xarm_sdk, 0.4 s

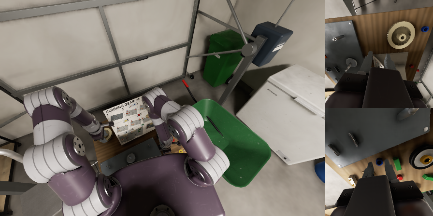R 251 -101 35, 0 0 -100, 100 2 0, 34. L 404 272 137, 0 0 -100, 100 -4 0, 37. Base. Camera 13 -17 907, 56 -15 -82, -25 -97 0
right.set_servo_cartesian([250.8, -100.5, 34.8, -179.9, 0.2, 90.9])
right.set_gripper_position(307)
left.set_servo_cartesian([403.9, 272.2, 136.7, 179.9, 0.0, 87.9])
left.set_gripper_position(333)
base.move(0.0, 0.0, 0.0)

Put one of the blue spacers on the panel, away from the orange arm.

right.set_servo_cartesian([252.5, -100.2, 15.8, -179.9, 0.2, 90.9])
left.set_servo_cartesian([404.2, 272.1, 136.6, 179.9, 0.0, 87.9])
